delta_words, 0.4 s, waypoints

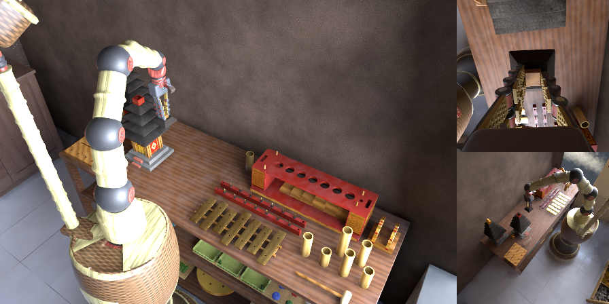R -317 1071 1462, 1 100 1, 61 -1 79, 25. Base. Camera 1422, -1 67 74, 100 2 0

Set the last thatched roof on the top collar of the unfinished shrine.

R left 45 up 78 away 33 ccw 2 close 8 B500500500
